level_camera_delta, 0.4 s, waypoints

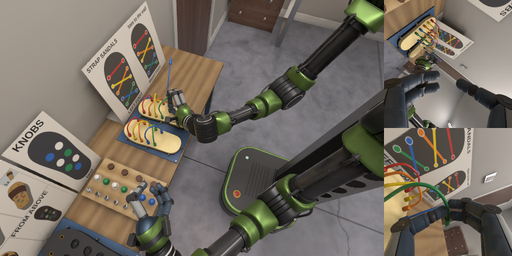R -71 631 507, -52 -7 85, 26 -96 8, 0, tips 0 -9 130, 12 8 131, -12 9 131. L -92 521 130, -20 13 97, -55 -83 0, 27, tips 0 22 129, 12 -22 130, -12 -21 130. Base. Camera 1586, 3 87 49, 100 -3 0

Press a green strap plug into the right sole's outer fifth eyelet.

R505529510444488542499t500506496i500496498m500495498 L500500500500500500501t500500500i500500500m500501500 B500500500
